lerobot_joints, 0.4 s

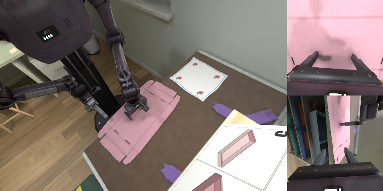R joints -17 31 -80 99 69 -14 -68, 257 -83 49, 84 8 -53, 53 5 85, 60. L joints -8 4 -28 96 4 -86 24, 365 73 27, 1 0 -100, 1 -100 0, 110. Torso joints 825. Base. Camera 701 -61 736, -46 28 -84, 68 72 -14
{"right_j1.pos": -16.6, "right_j2.pos": 31.5, "right_j3.pos": -79.6, "right_j4.pos": 98.7, "right_j5.pos": 69.0, "right_j6.pos": -13.7, "right_j7.pos": -68.1, "right_grip.pos": 55, "left_j1.pos": -8.2, "left_j2.pos": 4.3, "left_j3.pos": -27.9, "left_j4.pos": 96.0, "left_j5.pos": 4.2, "left_j6.pos": -86.2, "left_j7.pos": 24.4, "left_grip.pos": 100, "t1.pos": 825.4, "forward.pos": 0.0, "left.pos": 0.0, "turn_left.pos": 0.0}

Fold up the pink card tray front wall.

{"right_j1.pos": -13.0, "right_j2.pos": 29.9, "right_j3.pos": -77.0, "right_j4.pos": 94.5, "right_j5.pos": 63.7, "right_j6.pos": -15.7, "right_j7.pos": -65.0, "right_grip.pos": 45, "left_j1.pos": -7.9, "left_j2.pos": 3.8, "left_j3.pos": -27.5, "left_j4.pos": 94.5, "left_j5.pos": 4.0, "left_j6.pos": -85.7, "left_j7.pos": 24.2, "left_grip.pos": 100, "t1.pos": 825.0, "forward.pos": -0.1, "left.pos": 0.1, "turn_left.pos": 0.0}
